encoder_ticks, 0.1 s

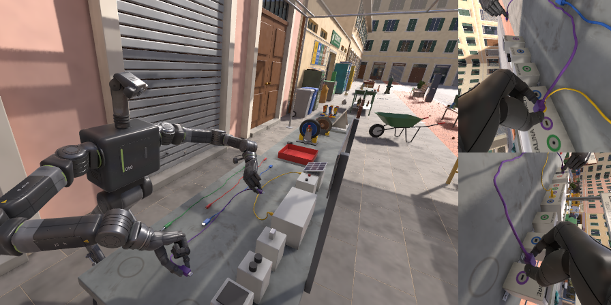R joints 78 61 -72 100 96 -43 -72, 566 -226 112, 66 0 -75, 0 100 0, 6, tips 15 31 124, 16 60 126, 7 45 63, -10 43 56, -22 42 51. L joints 66 64 -58 97 100 -49 -82, 565 282 113, 67 0 -74, -1 100 0, 5, tips 14 -33 125, 15 -61 126, 7 -45 62, -10 -43 56, -22 -42 51. Torso joints 269. Base. Camera 889 -558 653, -47 80 -38, 85 52 5
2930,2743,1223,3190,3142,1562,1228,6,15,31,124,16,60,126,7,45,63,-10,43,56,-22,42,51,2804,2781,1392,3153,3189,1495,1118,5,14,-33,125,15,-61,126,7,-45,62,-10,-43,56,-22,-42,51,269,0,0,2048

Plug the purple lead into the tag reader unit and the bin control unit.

2916,2687,1229,3099,3161,1560,1168,0,15,40,122,17,51,123,7,45,63,-11,43,56,-21,42,51,2805,2719,1390,3064,3187,1486,1071,0,15,-45,122,17,-49,122,7,-46,62,-10,-43,55,-21,-41,51,269,0,0,2048
